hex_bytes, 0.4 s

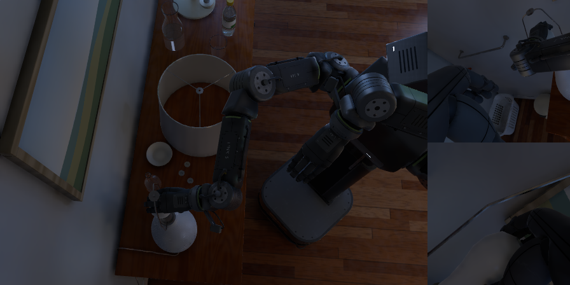R -133 1027 204, -46 88 12, -88 -45 -15, 57, tips 12 7 104, 18 76 105, 3 76 105, -10 70 102, -23 69 93. L 209 793 269, 0 100 0, 76 0 65, 81, tips 13 10 103, 18 -89 104, 3 -89 105, -11 -90 102, -24 -88 86. Camera 1554, 1 93 36, 100 -1 0

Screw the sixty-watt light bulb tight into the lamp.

81180C7F886B6A7A8E79A7F877E80D8088557FE7FD82F80C80080080080A7F18117F1801800800800800000800800800800800800800800800800800800800800800
